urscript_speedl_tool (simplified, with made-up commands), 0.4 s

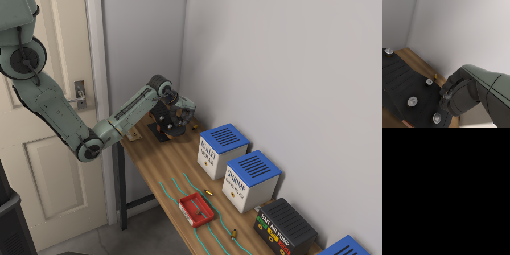R 32 894 1171, -1 100 0, 81 0 59, 8, tips 20 42 148, 31 68 150, 8 71 150, -14 52 67. Base. Camera 1014, 6 62 79, 100 -9 0

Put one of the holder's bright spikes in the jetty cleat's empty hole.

speedl(in_tool([0.000, 0.001, -0.004, -0.01, 0.01, 1.40]), a=5)
rq_move(255)
set_thumb([0.000, 0.000, 0.000])
set_index([0.000, 0.000, 0.000])
set_middle([0.000, 0.000, 0.000])
set_ring([0.000, 0.000, 0.000])
set_base([0.000, 0.000, 0.000])
